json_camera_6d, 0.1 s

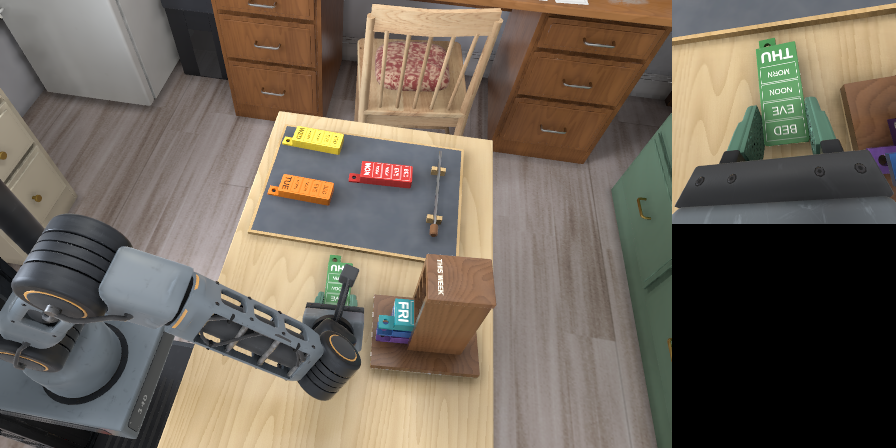R 1 144 840, 7 -27 96, 100 9 -4, 45. Base. Camera 809, 1 -56 -83
{"arm": {"position": [0.001, 0.144, 0.840], "rotation": [0.071, -0.958, -0.279, 0.995, 0.087, -0.043], "gripper": 0.045}, "base": [0.000, 0.000, 0.000]}

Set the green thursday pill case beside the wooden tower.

{"arm": {"position": [0.000, 0.149, 0.848], "rotation": [0.072, -0.958, -0.279, 0.995, 0.087, -0.043], "gripper": 0.060}, "base": [0.000, 0.000, 0.000]}
